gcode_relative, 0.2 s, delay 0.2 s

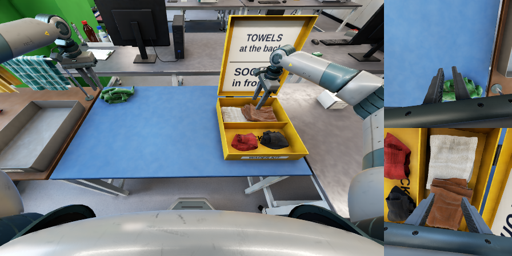R 675 -371 140, 1 0 -100, 100 -1 1, 66. L 690 494 232, 0 0 -100, -18 98 0, 20. Base. Head 0 54. Camera 129 0 656, 58 0 -82, 0 -100 0

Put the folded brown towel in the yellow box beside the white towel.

T1 G91 G1 X0.1 Y16.3 Z-4.8
